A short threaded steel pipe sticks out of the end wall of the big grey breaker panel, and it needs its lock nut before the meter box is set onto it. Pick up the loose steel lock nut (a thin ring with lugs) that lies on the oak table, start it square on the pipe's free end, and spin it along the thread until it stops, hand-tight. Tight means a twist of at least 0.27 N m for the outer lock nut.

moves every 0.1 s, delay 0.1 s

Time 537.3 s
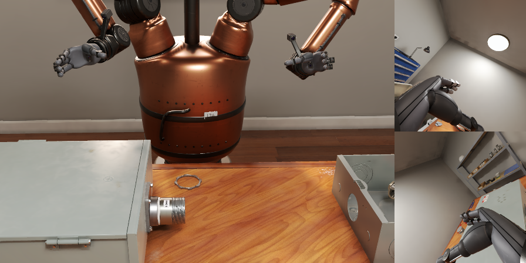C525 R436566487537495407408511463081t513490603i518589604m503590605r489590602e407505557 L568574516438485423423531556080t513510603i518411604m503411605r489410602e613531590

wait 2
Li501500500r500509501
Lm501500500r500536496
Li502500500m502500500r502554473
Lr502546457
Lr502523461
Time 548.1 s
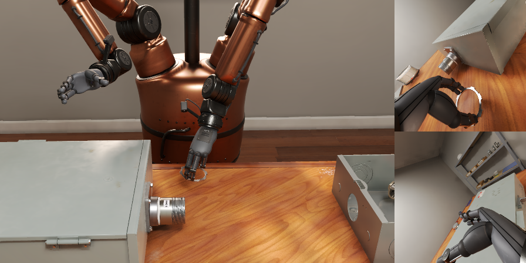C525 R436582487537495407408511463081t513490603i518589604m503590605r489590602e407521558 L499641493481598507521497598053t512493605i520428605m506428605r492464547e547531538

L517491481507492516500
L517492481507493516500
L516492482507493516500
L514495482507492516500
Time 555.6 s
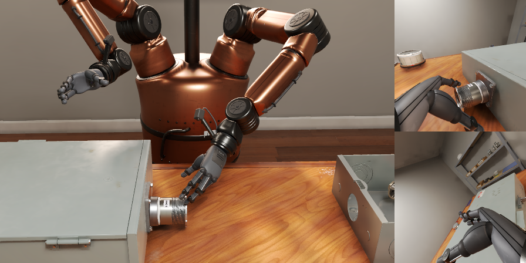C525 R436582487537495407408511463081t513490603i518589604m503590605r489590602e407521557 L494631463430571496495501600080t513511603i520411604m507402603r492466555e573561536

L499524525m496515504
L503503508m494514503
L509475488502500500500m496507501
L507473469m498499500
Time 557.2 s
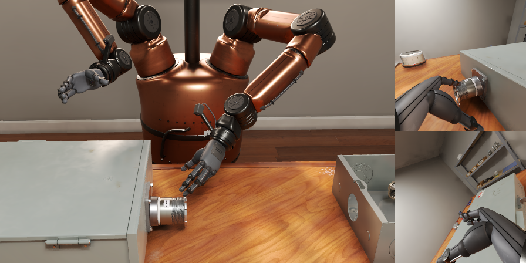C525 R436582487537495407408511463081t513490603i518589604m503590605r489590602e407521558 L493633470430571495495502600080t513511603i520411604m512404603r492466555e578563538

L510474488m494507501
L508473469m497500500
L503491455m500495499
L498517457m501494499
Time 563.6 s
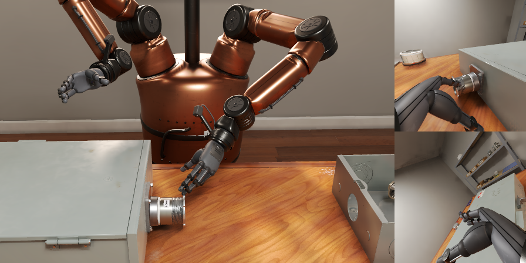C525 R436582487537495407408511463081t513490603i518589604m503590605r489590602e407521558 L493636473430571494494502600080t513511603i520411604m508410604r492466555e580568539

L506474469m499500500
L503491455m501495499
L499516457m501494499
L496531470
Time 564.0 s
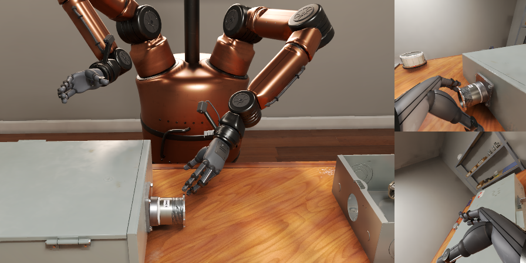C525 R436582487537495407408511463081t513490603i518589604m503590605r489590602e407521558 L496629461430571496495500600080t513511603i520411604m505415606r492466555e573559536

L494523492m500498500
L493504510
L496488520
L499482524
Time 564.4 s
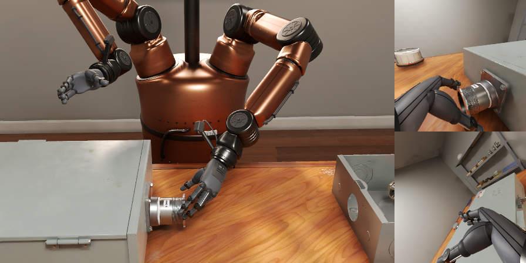C525 R436582487537495407408511463081t513490603i518589604m503590605r489590602e407521558 L493637455430571496495500600080t513510603i520411604m505409605r492466555e568566533

L499488531m500506501
L498500536m500508502
L497517534m500510502
L497522526m499514503e513523505
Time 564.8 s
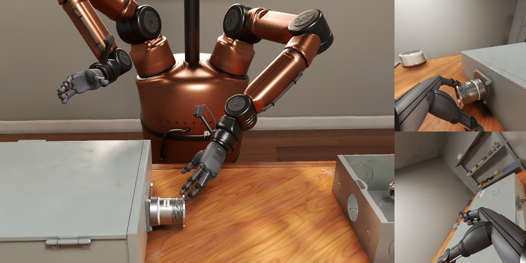C525 R436582487537495407408511463081t513490603i518589604m503590605r489590602e407521558 L494632466430571494494502600080t513511603i520411604m506401603r492466555e576562537

L500502511m497516504e507500504
L504475489m498511503
L506474468m500501501
L503492455m500495499
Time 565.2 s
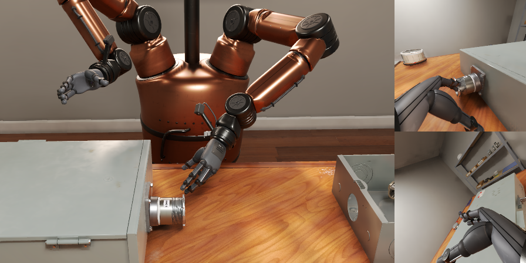C525 R436582486537495407408511463081t513490603i518589604m503590605r489590602e407521558 L494631470430571495494501600080t513511603i520411604m505416606r492466555e579562539

L499516457
L496531470m500496499
L494523492m500498500
L494504510
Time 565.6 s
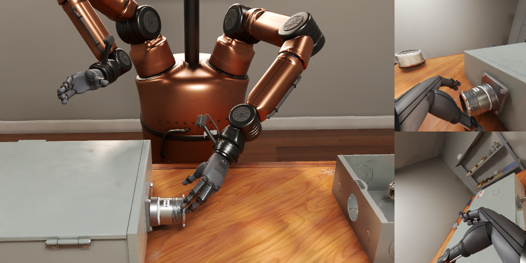C525 R436582486537495407408511463081t513490603i518589604m503590605r489590602e407521558 L495635454429571497495500600080t513510603i520411604m505412605r492466555e567565533

L497488520
L498482525
L498489531m500506501
L497500536m500509502
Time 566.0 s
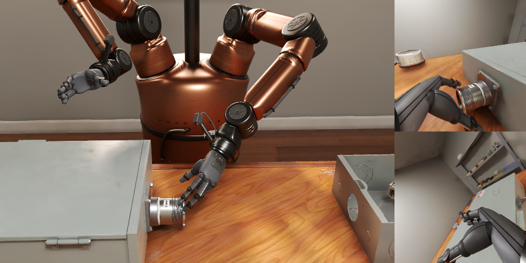C525 R436582487537495407408511463081t513490603i518589604m503590605r489590602e407521558 L493633460430571496494501600080t513511603i520411604m505404604r492466555e571563535

L497517534m500511502
L497523525m499515503
L500503510m497516504
L504476489m497510502
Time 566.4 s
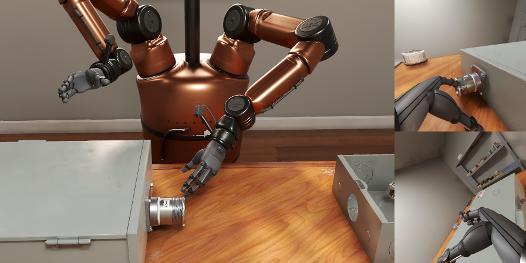C525 R436582487537495407408511463081t513490603i518589604m503590605r489590602e407521558 L494636472430571494493503600080t513511603i520411604m507409604r492466555e580568539

L506474469m499501501
L504487458m500495500
L501495470m500493499
hold
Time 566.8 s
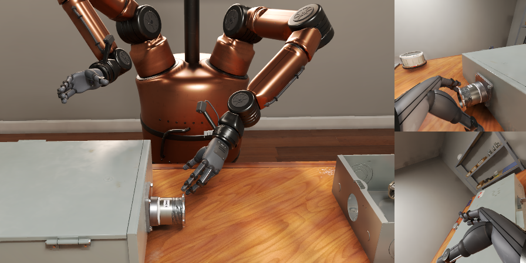C525 R436582487537495407408511463081t513490603i518589604m503590605r489590602e407521558 L495628461429571496495500600080t513511603i520411604m505415606r492466555e573558536

R500499501 L501499500
Lm500499500
hold
hold
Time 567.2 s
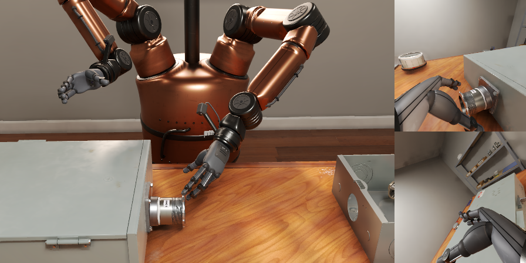C525 R436582487537495407408511463081t513490603i518589604m503590605r489590602e407521558 L495628459430571496495500600080t513510603i520411604m505411605r492466555e571557535

L499519489
L498535480
L495526490
L493505508500500500500
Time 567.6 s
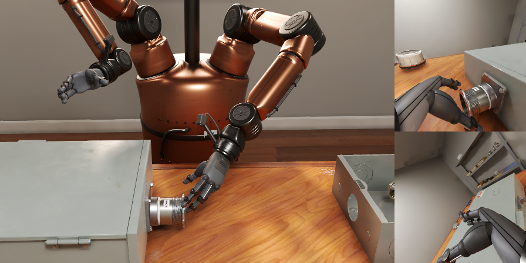C525 R436582487537495407408511463081t513490603i518589604m503590605r489590602e407521558 L495635454429571496495500600080t513511603i520411604m505410605r492466555e568565533

L496488519
L498481523
L498487530e521492510
L498498536m502506501
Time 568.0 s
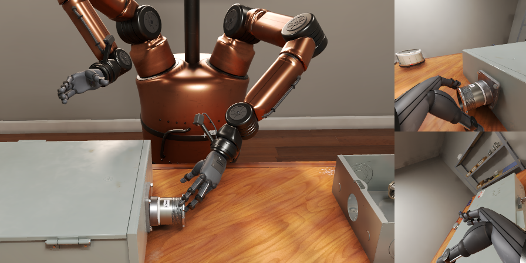C525 R436582487537495407408511463081t513490603i518589604m503590605r489590602e407521558 L494633460430571496494500600080t513511603i520410604m504406604r492466555e571563535

L498515534m501510502
L497523526m499514503
L500504511m497514504
L505475492m499509502
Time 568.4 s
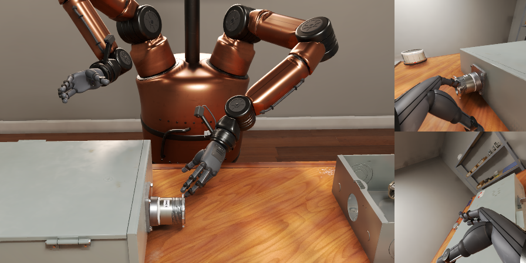C525 R436582487537495407408511463081t513490603i518589604m503590605r489590602e407521558 L494636472430571494494502600080t513511603i521411604m506408604r492466555e580569539

L506473471m500501500
L504489455m500496499
L500514455m500494499
L496531468
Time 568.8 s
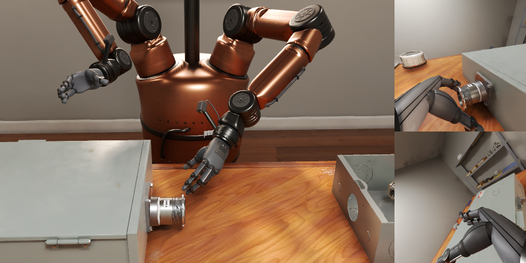C525 R436582487537495407408511463081t513490603i518589604m503590605r489590602e407521558 L495629462429571496495500600080t513511603i520411604m505414606r492466555e573559536

L494525491
L494506509
L496489518
L497482523
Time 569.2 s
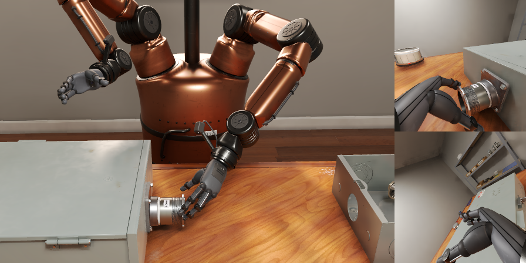C525 R436582486537495407408511463081t513490603i518589604m503590605r489590602e407521558 L494637455429571496495500600080t513510603i520411604m505408605r492466555e568567533

L498488531m501504501
L497498536m501506501
L497514534m501511503e521519509
L498523527m499514504
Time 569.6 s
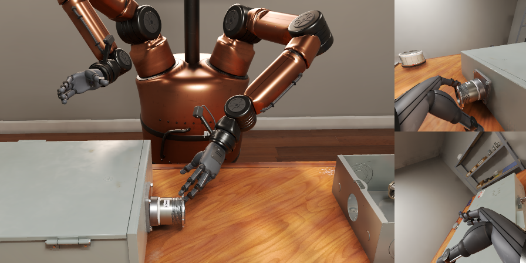C525 R436582487537495407408511463081t513490603i518589604m503590605r489590602e407521558 L493632466430571495494501600080t513511603i520411604m507401602r492466555e576563537

L501505512m497516504
L504477491m497510502
L506473470m499500500
L504489456m499495499
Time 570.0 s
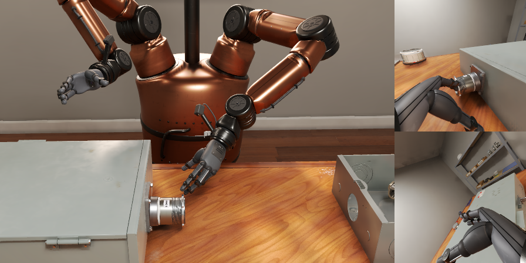C525 R436582486537495407408511463081t513490603i518589604m503590605r489590602e407521558 L494631471429571496495501600080t513511603i520411604m506416606r492466555e580563539

L499514456m500494499
L496531468
L495525490
L494506509
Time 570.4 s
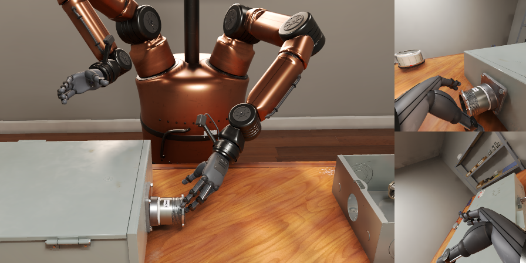C525 R436582486537495407408512463081t513490603i518589604m503590605r489590602e407521558 L494635454429571497495500600080t513511603i520411604m505411605r492466555e567565533

L496489519
L497482523
L498488531
L497498536m502506501
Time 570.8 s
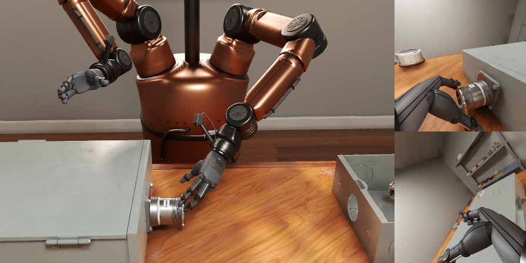C525 R436582487537495407408511463081t513490603i518589604m503590605r489590602e407521558 L493633459430571496494500600080t513511603i520410604m504406604r492466555e571563535

L497514534m501510503
L497523527m499514504e516526507
L500505512m497515504
L504479492m497511503
